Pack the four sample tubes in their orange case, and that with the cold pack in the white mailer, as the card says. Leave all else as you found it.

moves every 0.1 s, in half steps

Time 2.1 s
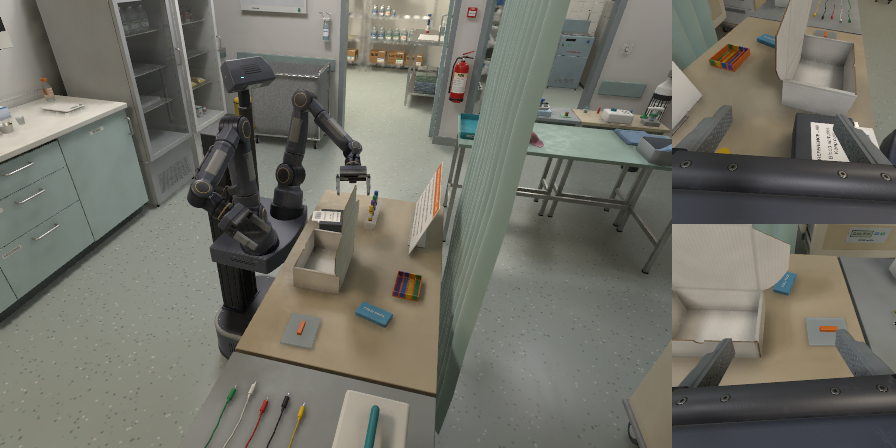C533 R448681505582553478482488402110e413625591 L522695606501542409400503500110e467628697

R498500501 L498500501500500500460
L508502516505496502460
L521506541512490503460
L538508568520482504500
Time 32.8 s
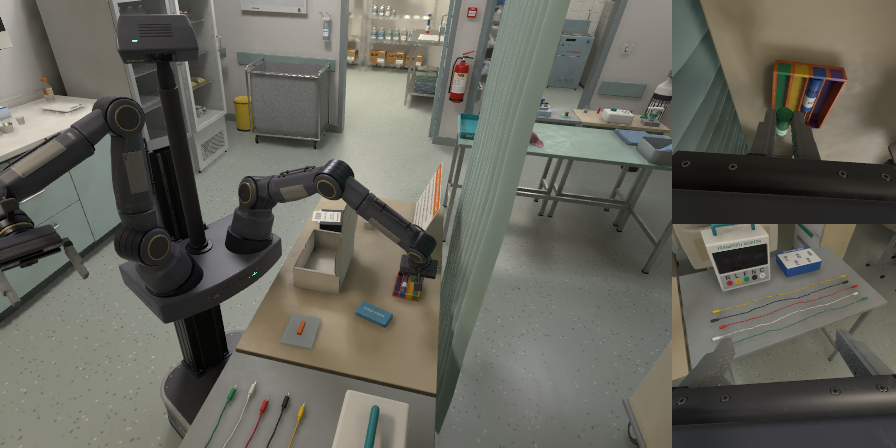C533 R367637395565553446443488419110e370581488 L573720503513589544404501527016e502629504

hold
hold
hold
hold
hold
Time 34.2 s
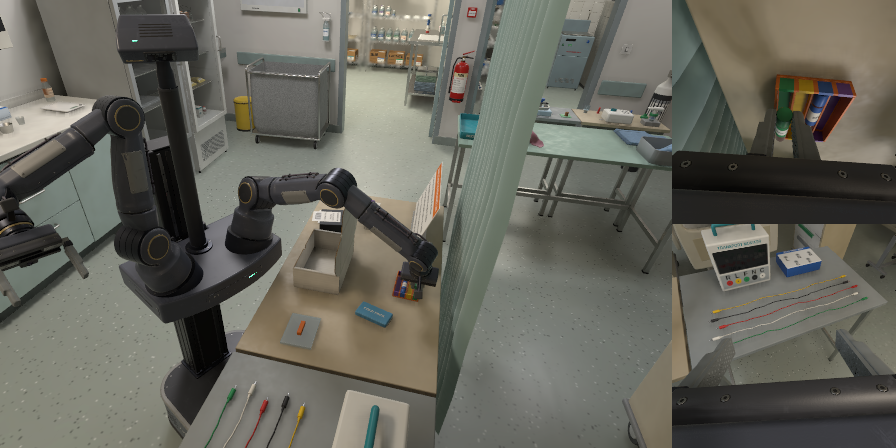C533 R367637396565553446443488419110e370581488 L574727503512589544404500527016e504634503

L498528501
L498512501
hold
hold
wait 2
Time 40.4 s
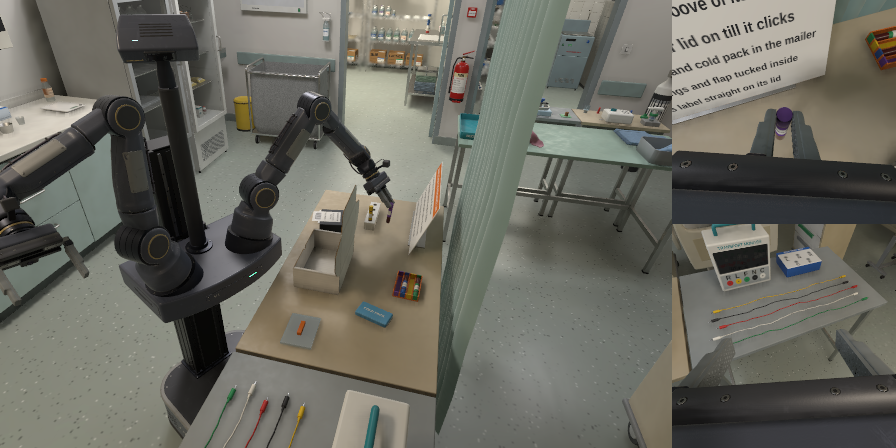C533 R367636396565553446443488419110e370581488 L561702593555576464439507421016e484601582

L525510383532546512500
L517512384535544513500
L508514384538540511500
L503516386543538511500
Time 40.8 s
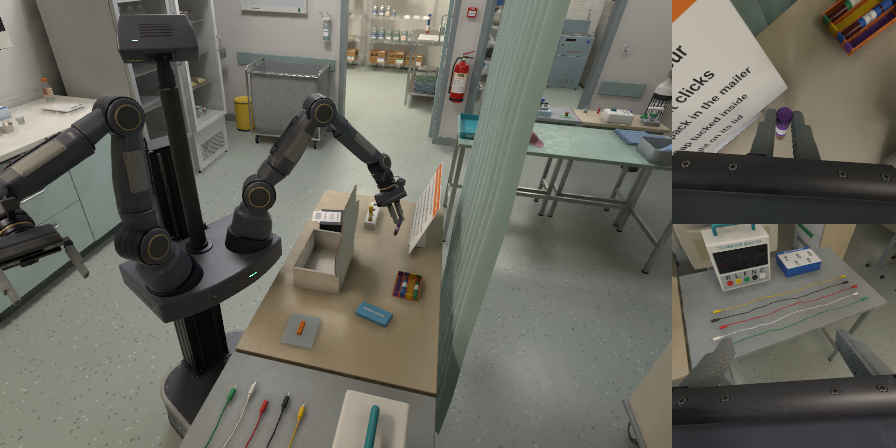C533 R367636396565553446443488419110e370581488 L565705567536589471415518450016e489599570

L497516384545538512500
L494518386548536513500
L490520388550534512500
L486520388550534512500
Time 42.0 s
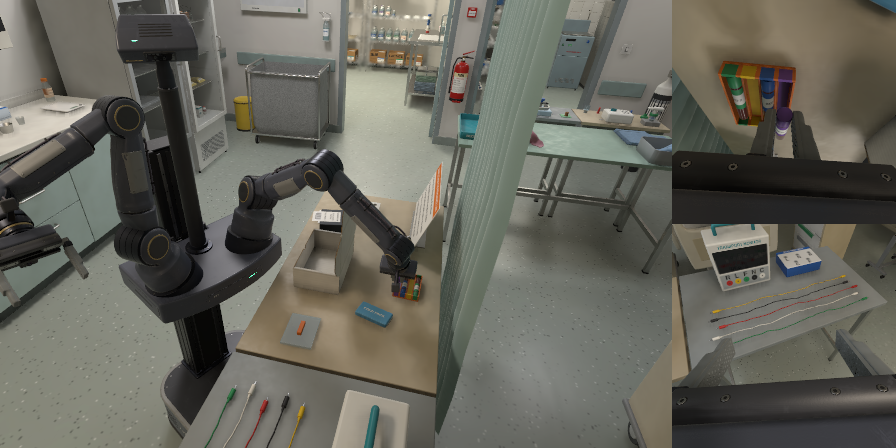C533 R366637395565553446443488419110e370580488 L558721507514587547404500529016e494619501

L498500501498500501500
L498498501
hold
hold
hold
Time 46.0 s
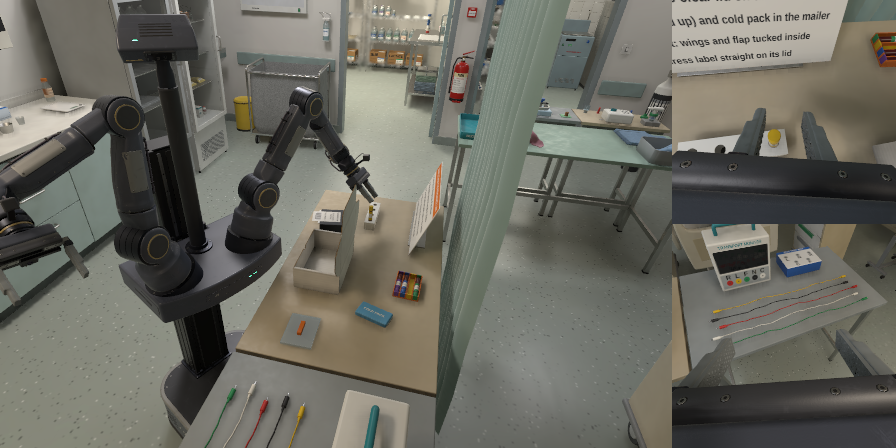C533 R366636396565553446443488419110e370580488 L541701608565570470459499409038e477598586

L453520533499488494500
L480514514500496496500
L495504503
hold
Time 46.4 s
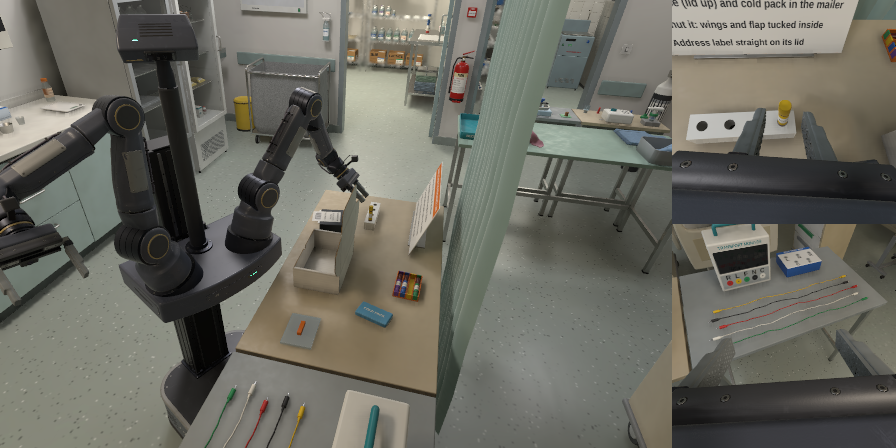C533 R366636396565553446443488419110e370580488 L535704613569567473463500407038e476600589

hold
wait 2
L498500496
L500500496
hold
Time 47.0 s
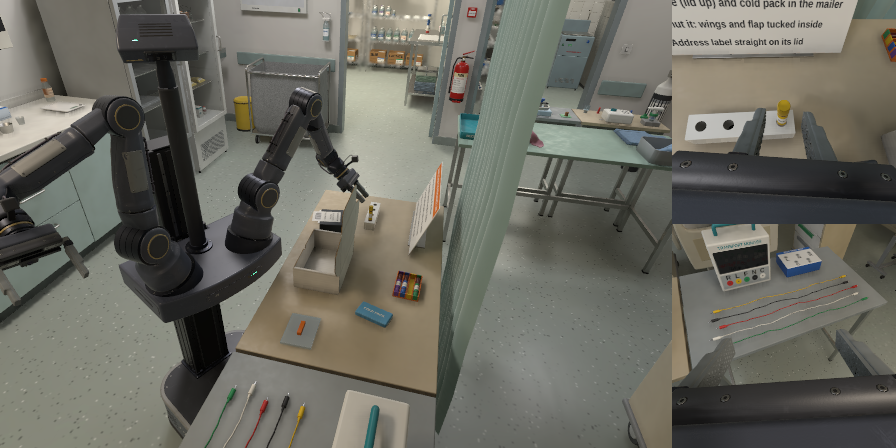C533 R366636396565553446443488419110e370580488 L535704612569567473463500407038e476600589

hold
hold
L511516495
L522534490
L524538489
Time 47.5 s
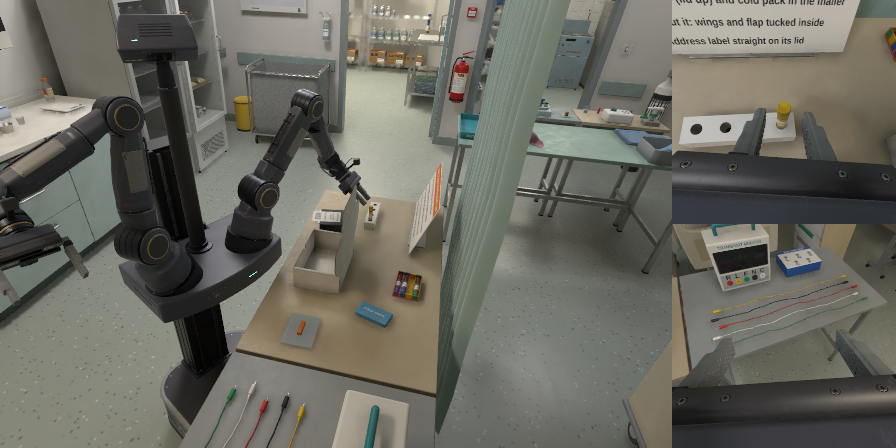C533 R366637396565553446443488419110e370580488 L538708611569567473463500407038e479602590

L520530491500498500462
L514520491
L508512494
hold
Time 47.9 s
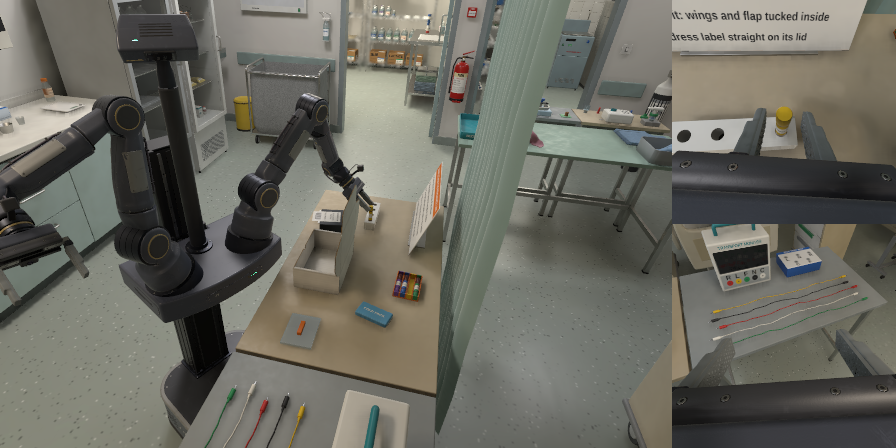C533 R366636396565553446443488419110e370580488 L541713610569567473464500407030e482606592

L500500500
hold
hold
hold
hold
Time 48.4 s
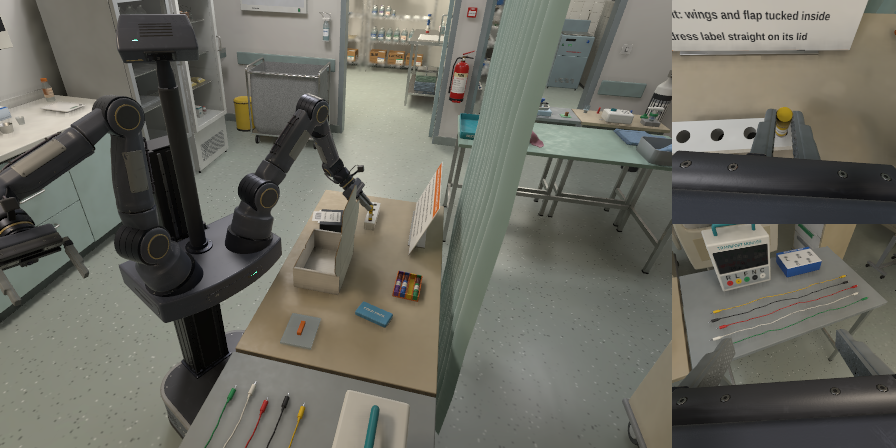C533 R366636396565553446443488419110e370580488 L542713610569567473464500407016e482606592

L499472498
L501446497500502500500
L505442491501504502500
L514448483501508502500
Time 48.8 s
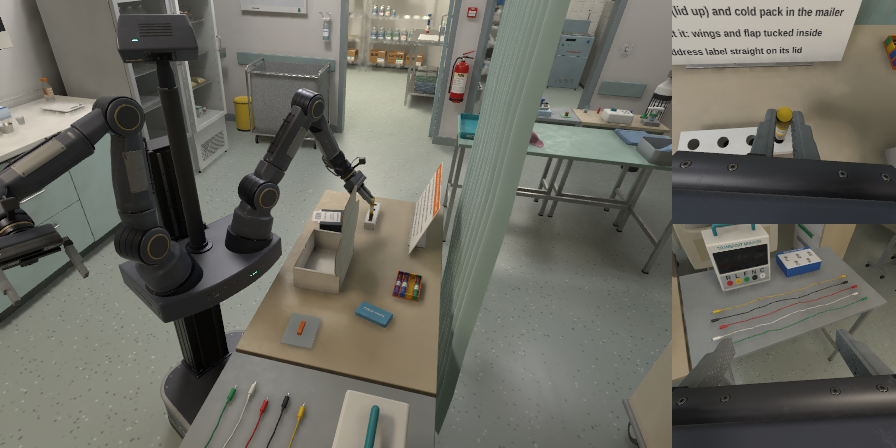C533 R366636396565553446443488419110e370580488 L543703609568568472462500407016e478601588

L533454458502520504500
L553458429503534505500
L559466409508542507500
L555474400513546509500
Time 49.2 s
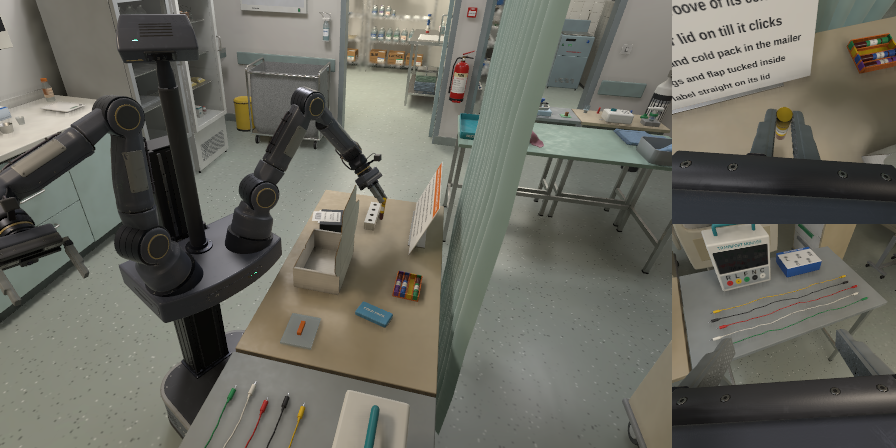C533 R366636396565553446443488419110e370580488 L554695593556572459439501421016e479597582

L549482391519546509500
L542490390524546509500
L536496391528544509500
L532502388533544509500e522502466
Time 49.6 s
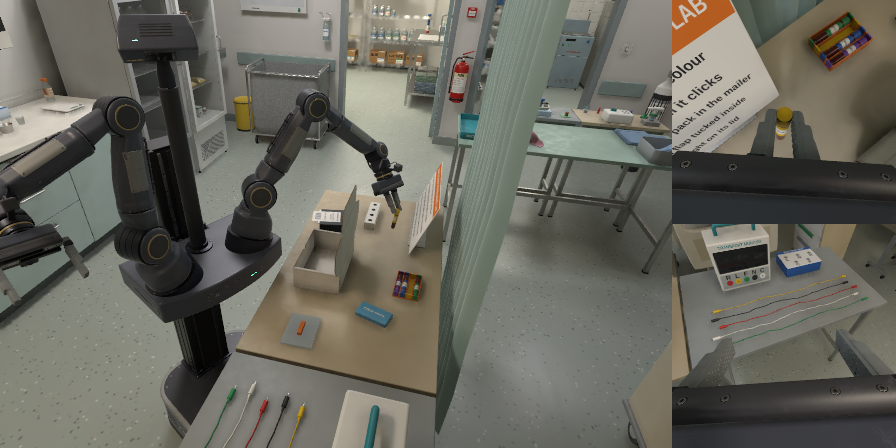C533 R367637396565553446443488419110e370580488 L563694568535584458416509447016e483597575

L525510392536540507500
L520514391542540505500
L516520391546538505500
L512524393549534506500
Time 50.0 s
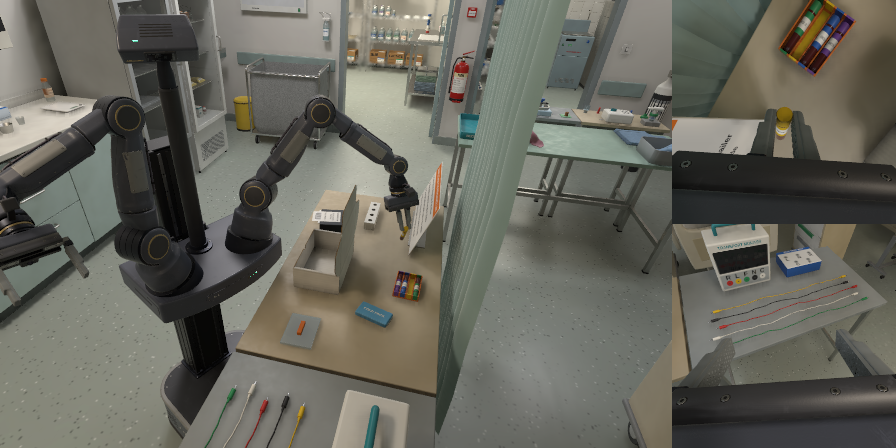C533 R367637396565553446443488419110e370581488 L567698545521596479404516478016e489598563

L509530395552532507500
L506534394554532506500
L503540397554530508500
L501544402554528508500
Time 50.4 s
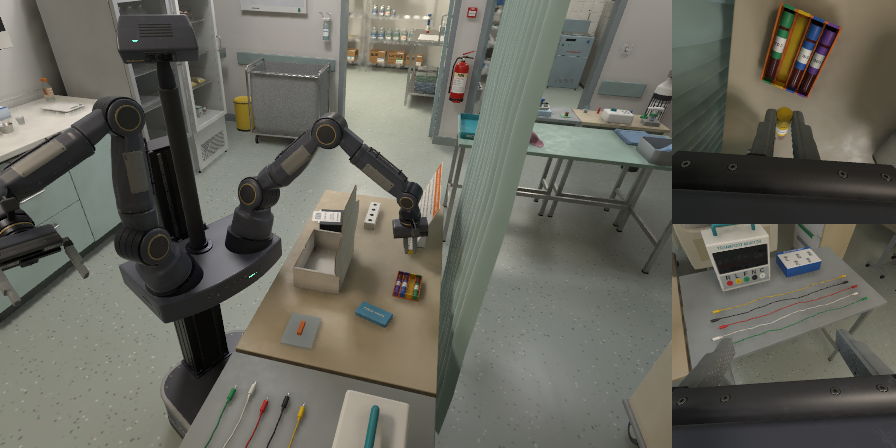C533 R367637396565553446443488419110e370581488 L569706522514598515401513507016e498604538

L499552408553528509500
L498556415548526509500
L498558435539520508500
L498552457527514505500
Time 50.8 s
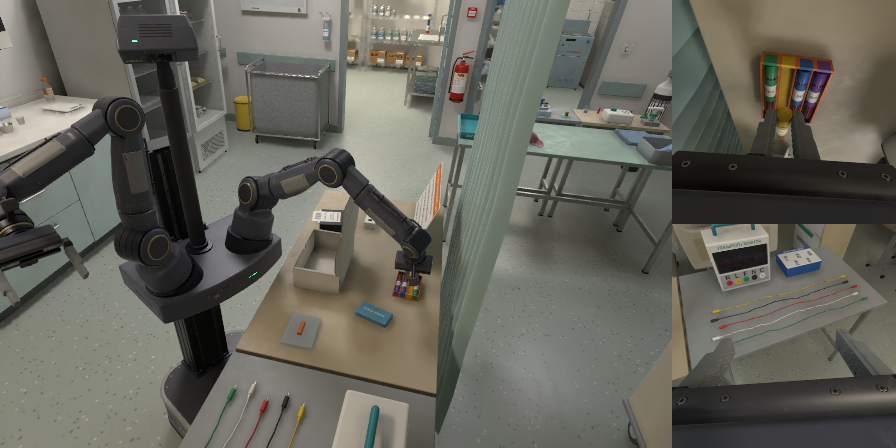C533 R367637395565553446443488419110e370581488 L569719506513589544404501526016e502622511

L498530481512506503500
L498510496
hold
hold
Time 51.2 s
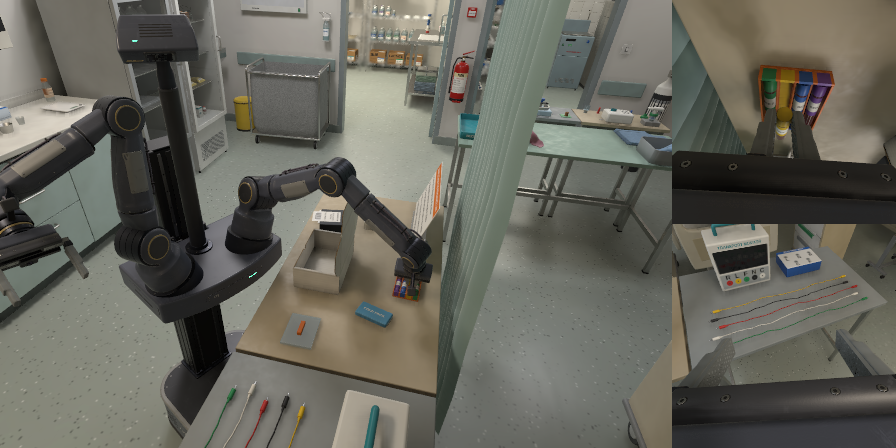C533 R366637396565553446443488419110e370581488 L569721504513588547404500528016e503627507

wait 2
L499498503
hold
L497498503
hold
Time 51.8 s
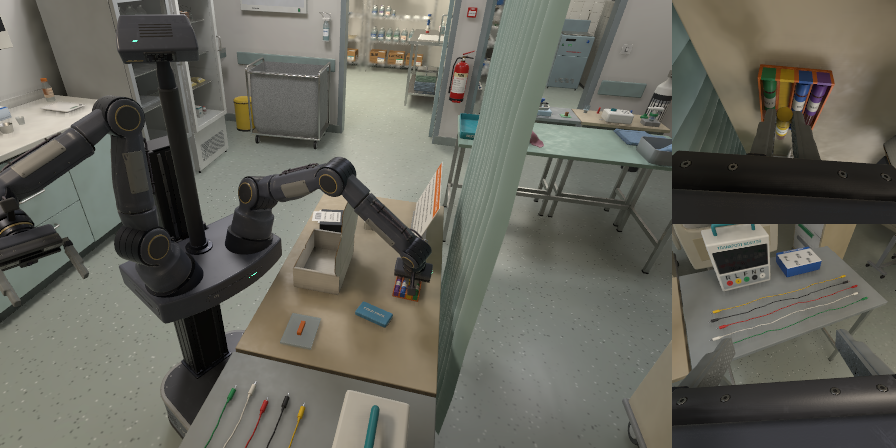C533 R367637396565553446443488419110e370581488 L569721504513588546404500528016e503627507

hold
hold
L499520503497500499510
L500540504497502499511
L500540504
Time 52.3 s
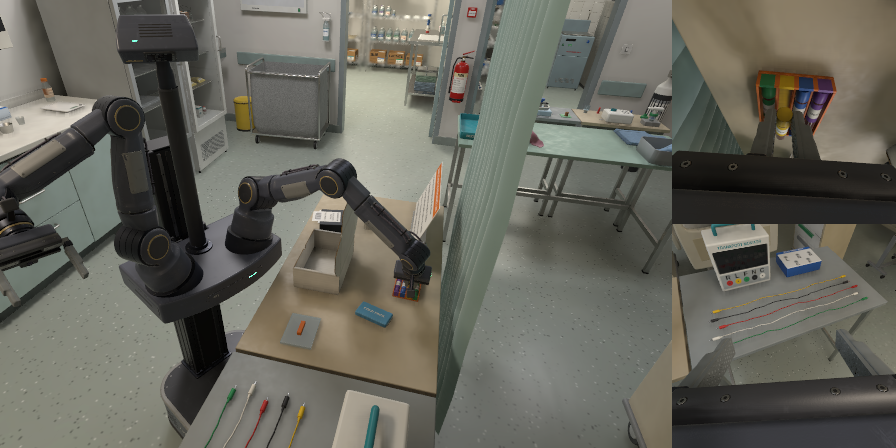C533 R366637396565553446443488419110e370581488 L569726505514588545404500528016e504629507

L501524502
L498510501
L498502501
hold
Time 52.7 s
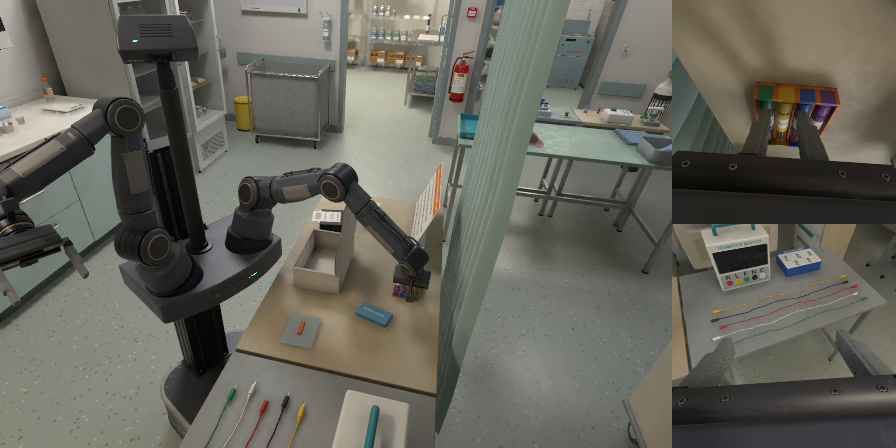C533 R367637396565553446443488419110e370581488 L569729505514588545404500529027e505631507

hold
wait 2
L498476501
L497456497500504500540
L487450482503522501540
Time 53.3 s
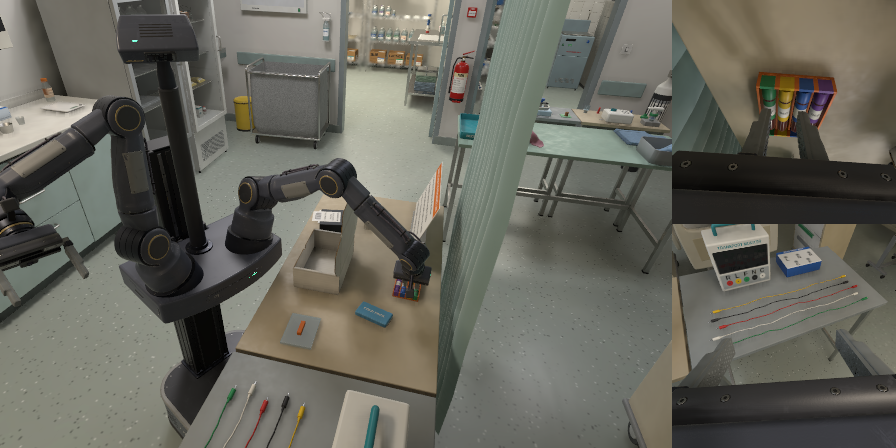C533 R367637396565553446443488419110e370581488 L569724504515588545405500532028e503628507

L478460466506540504540
L471466452509552505540
L469470446512560503529
L466474445515562504500
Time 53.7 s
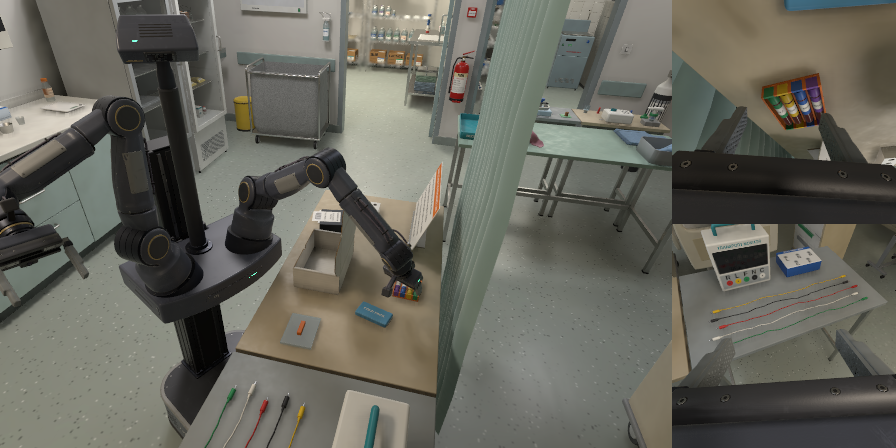C533 R366637396565553446443488419110e370581488 L562717493531585542426493567079e495618504

L466476445516562506500e467470491
L465480448518560505500
L466482450520560506500
L467484452520560506500
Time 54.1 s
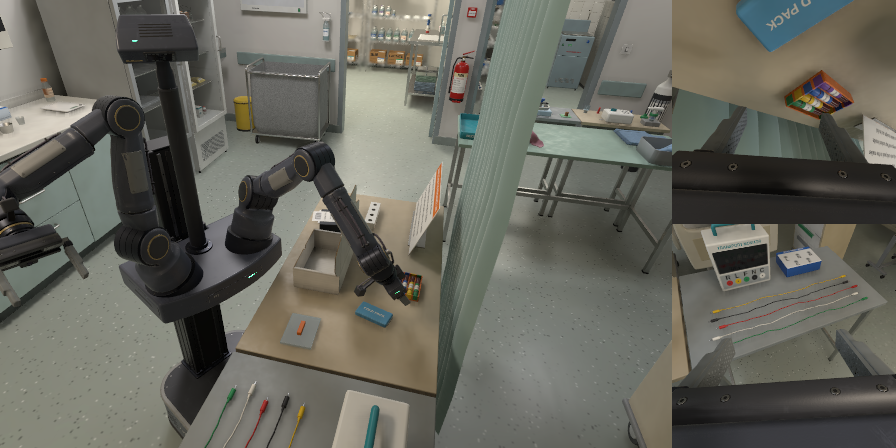C533 R366637395565553446443488419110e370581488 L555712481546581536465479591079e488613501

L466484454522558505500
L464486455525558506500
L464488455528558507500
L465490459528556507500
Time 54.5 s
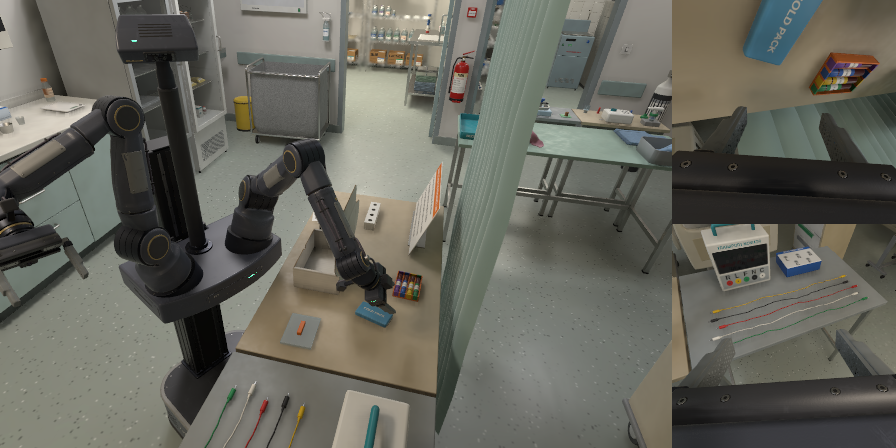C533 R366637395565553446443488419110e370581488 L547710471557577529508460591079e481609499

L464492461529556506500
L463492462531558505500
L464494464531556505500
L464494466531554505500
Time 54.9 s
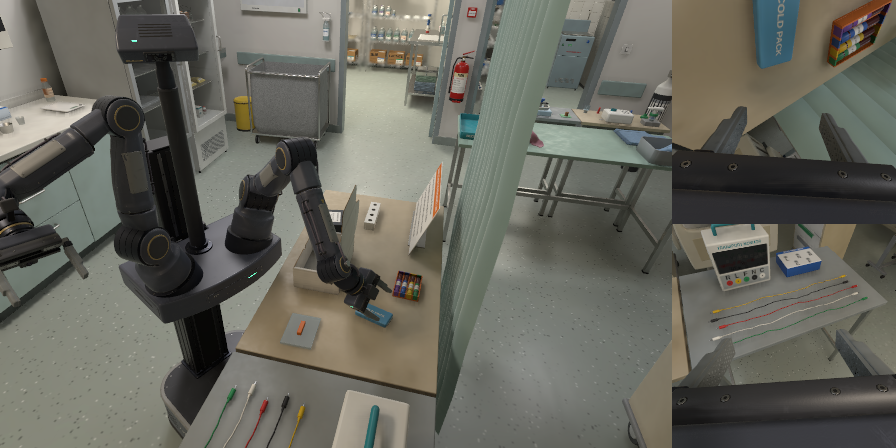C533 R366637395565553446443488419110e370581488 L539708463564574520546442567079e476607497

L463496468531554505500
L462498471534554506500
L461498472536554506500
L460500476536552506500
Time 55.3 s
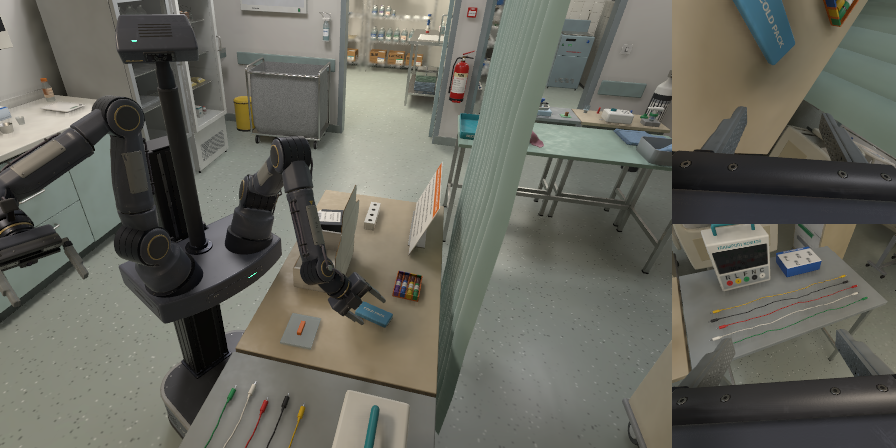C533 R366637395565553446443488419110e370581488 L531708456568573512568432527079e473606496

L461500478536552506500e496496502
L460502481536554506500
L460504485536552507500
L457504487538550507500
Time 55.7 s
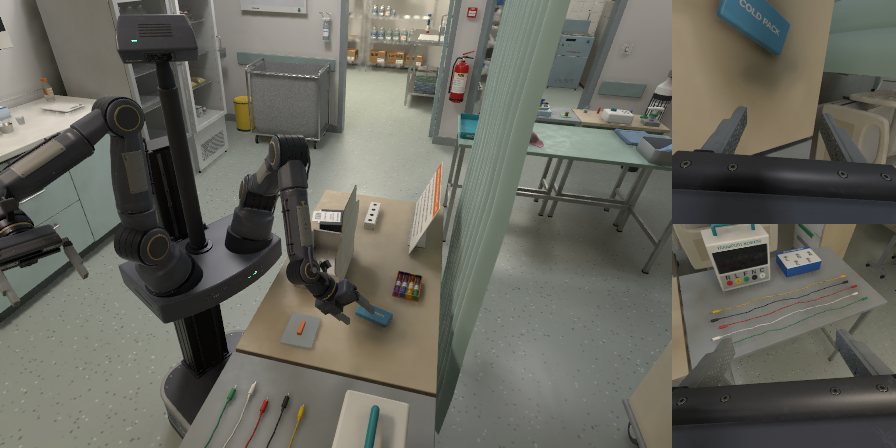C533 R366637395565553446443488419110e370581488 L522709452568573505573435478079e472605497

L456504490538552507500
L455506492536552507500
L452508496536552507500
L452510500535552508500
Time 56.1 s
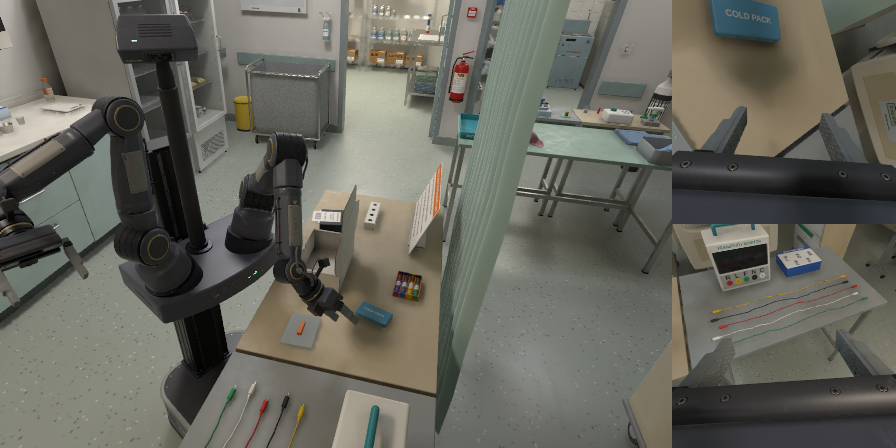C533 R366637395565553446443488419110e370581488 L512711450565576500558451435079e470604497

L450512506535552510500
L446514512535552510500
L441516514534554511500
L437516520532554512500
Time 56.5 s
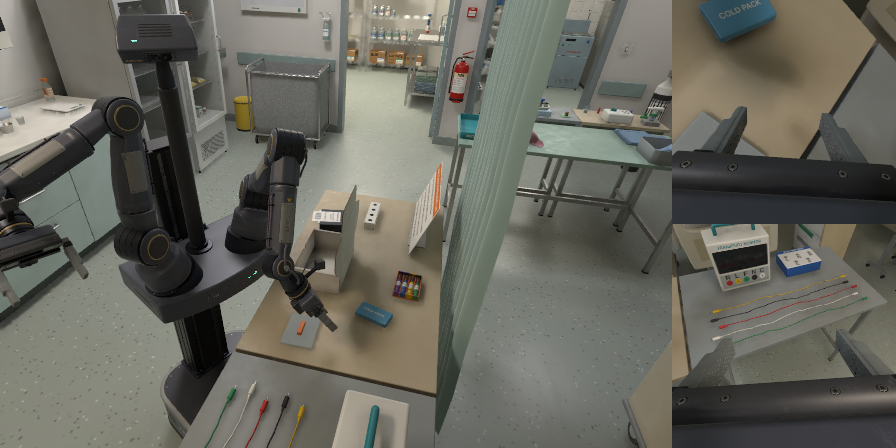C533 R366637395565553446443488419110e370581488 L500714452558581496528476407079e470602499

L431518527531554514500
L424520535529554515500
L422522541525554517500
L430524539517544514500
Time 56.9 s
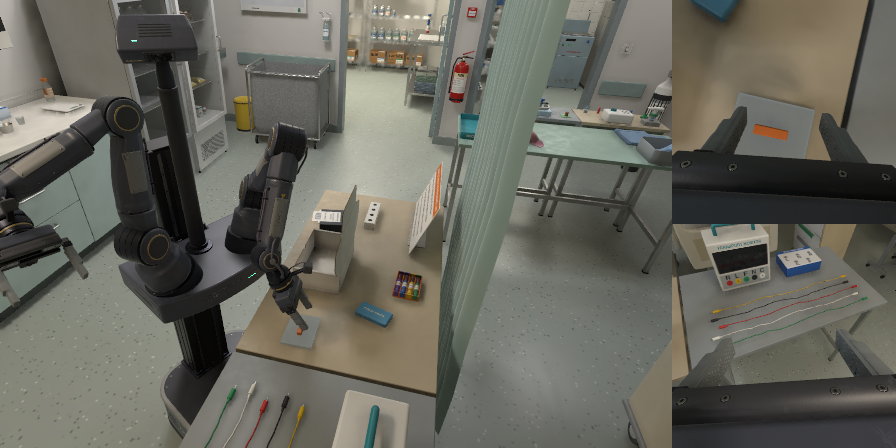C533 R366637395565553446443488419110e370581488 L483719459546589492489497401079e470600502

L446524531511530510500
L467516520508518507500
hold
hold
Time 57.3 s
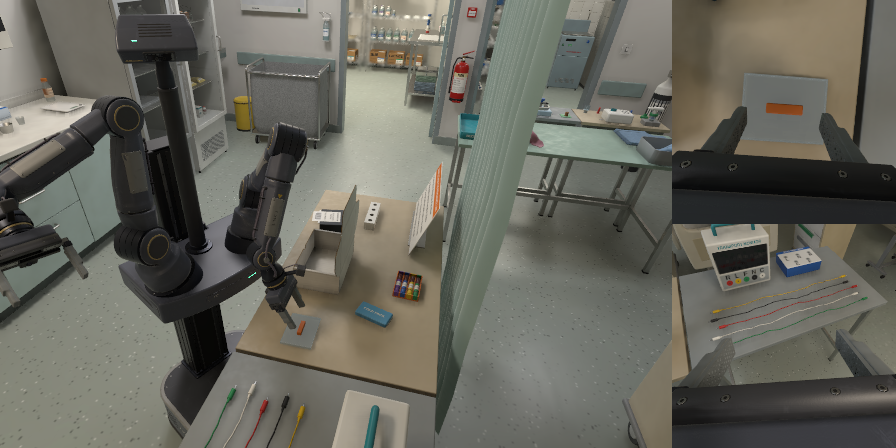C533 R366637395565553446443488419110e370581488 L478722463541591491478501402079e470600502

hold
hold
hold
L506520499497498499500
L514540498
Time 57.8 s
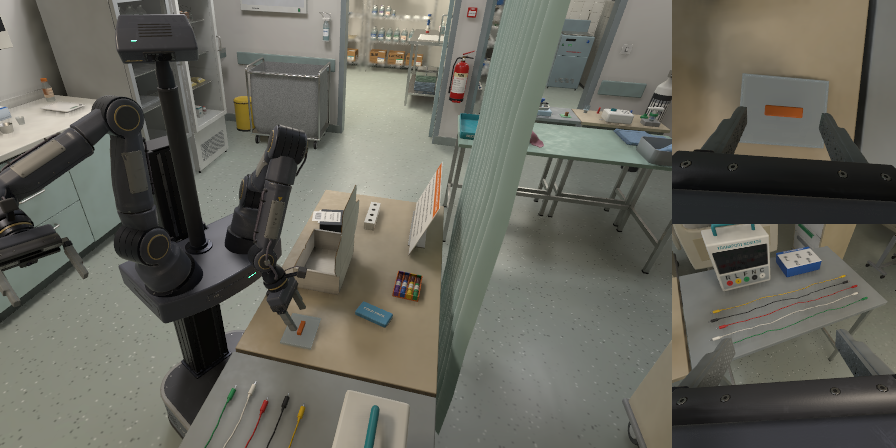C533 R366637395565553446443488419110e370581488 L479725462542590491479500402079e470601500

L514544498
L511538499500500500460
L506524499
L504516500
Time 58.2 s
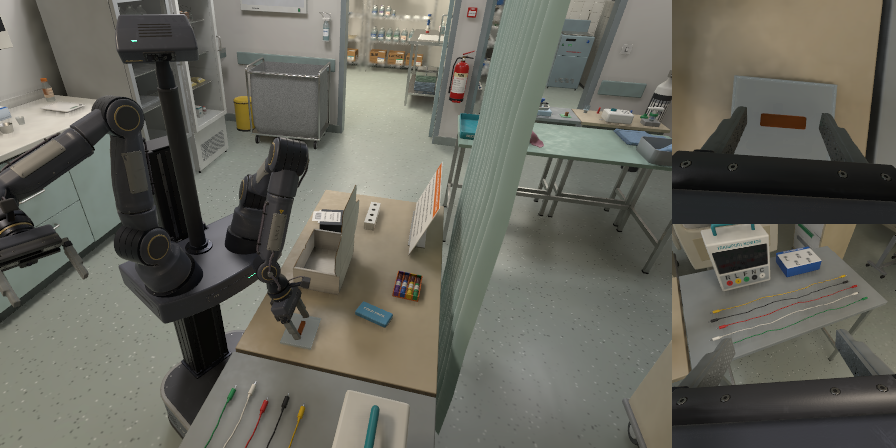C533 R366637395565553446443488419110e370581488 L481732462542590491479500402072e471607494

hold
hold
hold
hold
hold
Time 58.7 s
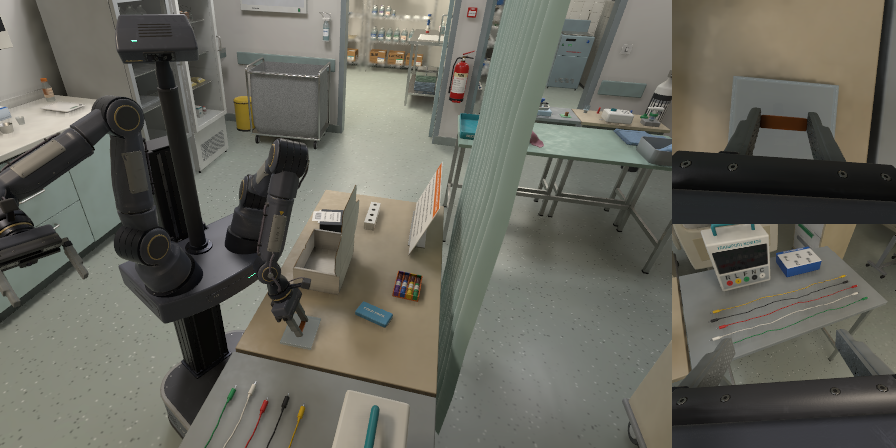C533 R366637395565553446443488419110e370581488 L481733462542590491479500402049e472608494

L501478502
L510458502500498500500
L537454498499494498500
L568458495500490496500
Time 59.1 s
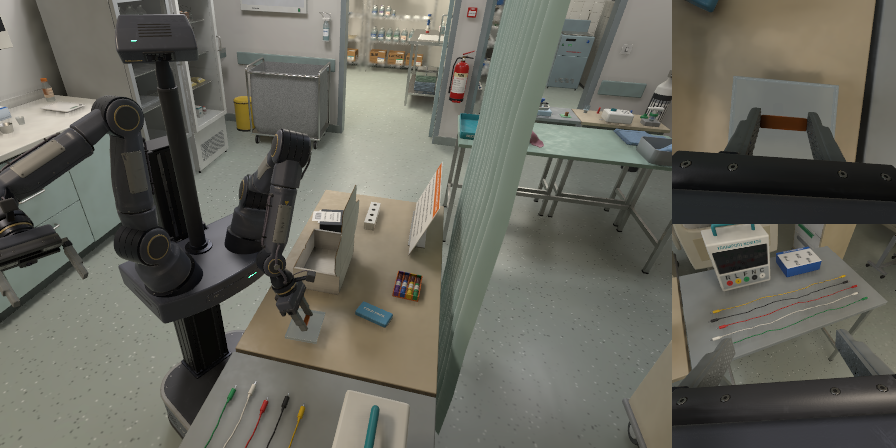C533 R366637395565553446443488419110e370581488 L487725461543590492482500402049e473603499

L595464496499486494500
L614468498498484492500
L619470505501484493500
L623470509501486493500
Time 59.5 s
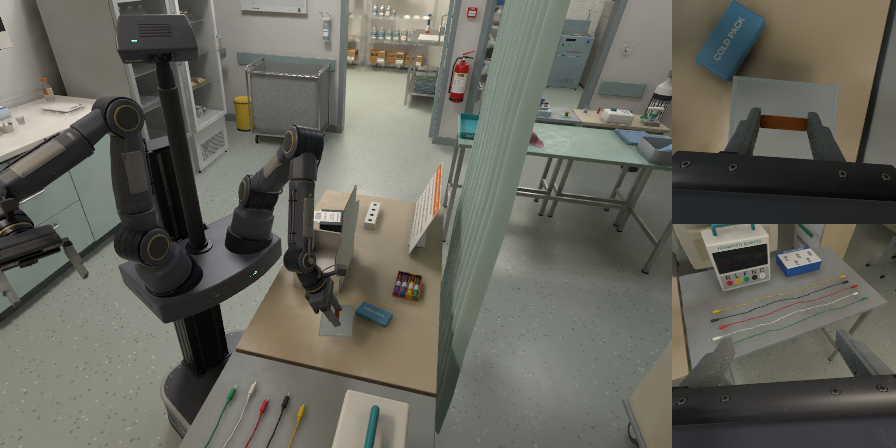C533 R366637395565553446443488419110e370581488 L511718461548588498494501400049e480603507

L622470516499488494500
L617472523499492494500
L617472534500496496500
L611474544
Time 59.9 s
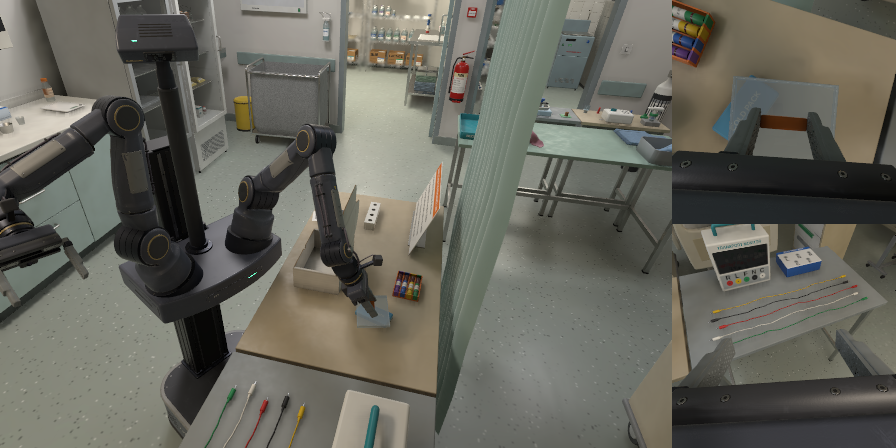C533 R366637395565553446443488419110e370581488 L538712466550586501499501400049e488604514

L609476555
L598480565500506500500
L589488578499512503500
L577496590500514504500
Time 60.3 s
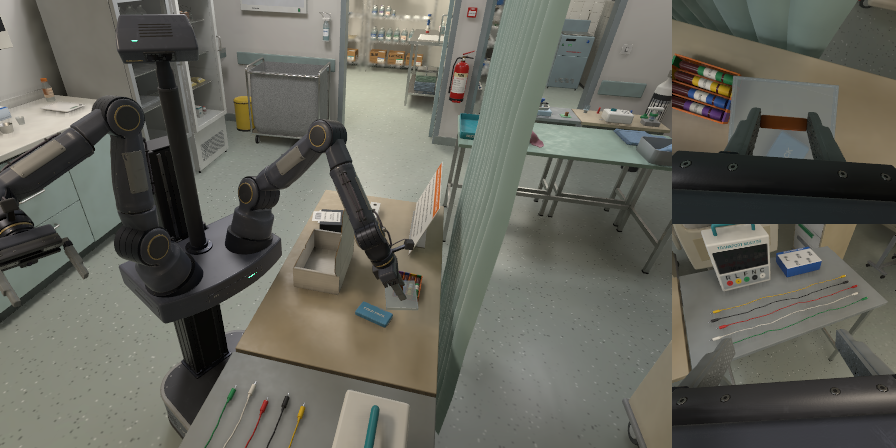C533 R367637396565553446443488419110e370581488 L559710481549587498493501400049e496605528

L563506599500518504500
L551514606498520505500
L534528608499520507500
L522540604501520506500
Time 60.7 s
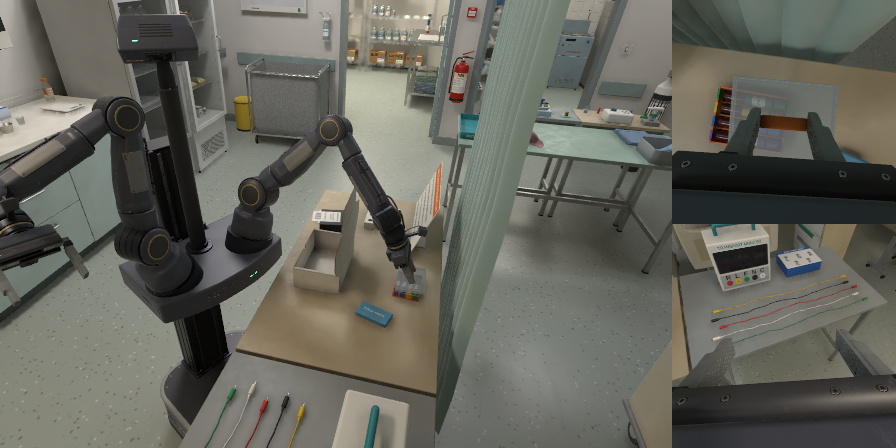C533 R367637396565553446443488419110e370581488 L569714504544589491479500402049e501607545

L510544579500516504500
L501544555500510504500
L497528526
L497508508500502500500
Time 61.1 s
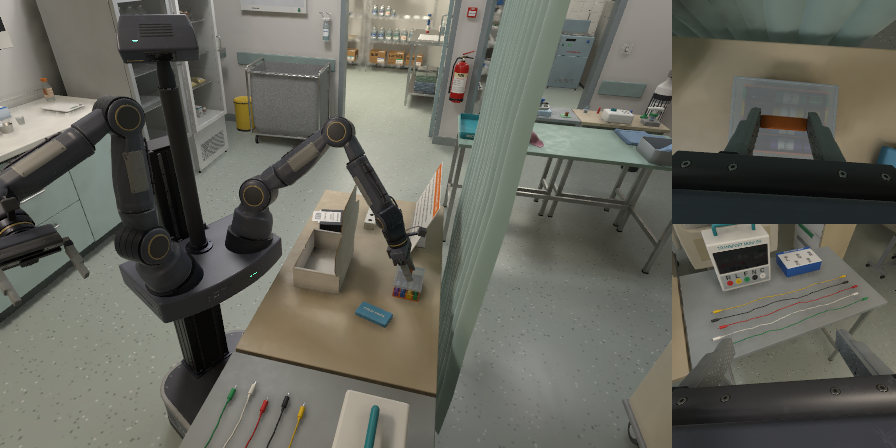C533 R367637396565553446443488419110e370581488 L570722514541590488473499404049e505611554

hold
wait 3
L497496499
hold
L497498499
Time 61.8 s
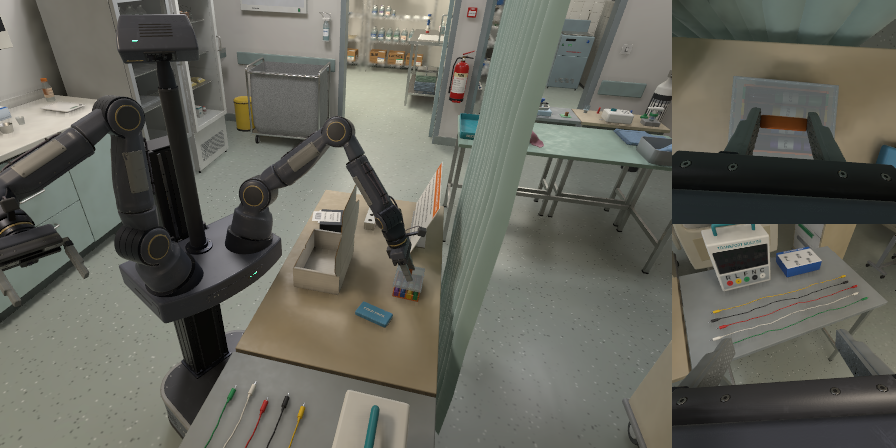C533 R367637396565553446443488419110e370581488 L570722514541590488472499404049e504611554

hold
hold
hold
L496514500499500498510
L493530499500500496500
